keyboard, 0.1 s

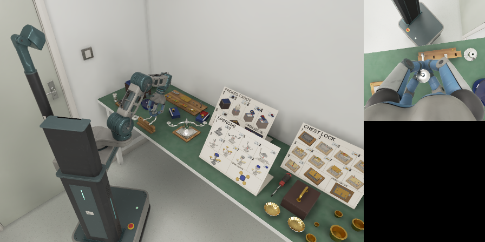R -196 1065 1441, -32 90 -28, 7 32 94, 0, tips 0 -6 157, 11 0 158, 0 6 158, -11 0 155. Base. Camera 2001, 0 62 79, 100 0 0

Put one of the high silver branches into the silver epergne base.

> d1 f1 w2 k1 j1
